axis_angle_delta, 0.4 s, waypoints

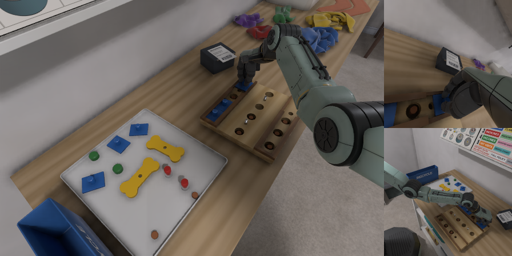R 699 -495 58, 1 1 -100, 85 -53 0, 8, tips 19 43 149, 31 70 149, 8 72 150, -13 51 68. Base. Camera 362 101 573, 47 -42 -78, -69 -72 -3

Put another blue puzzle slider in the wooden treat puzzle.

position: -0.2 2.0 0.0; rotation: -0.52 0.85 -0.05 0.3; gripper: 0.0; thumb: 0.0 0.8 -0.3; index: -0.1 -0.4 -0.1; middle: 0.0 -0.5 -0.2; ring: 0.0 0.0 0.0
base: 0.0 0.0 0.0
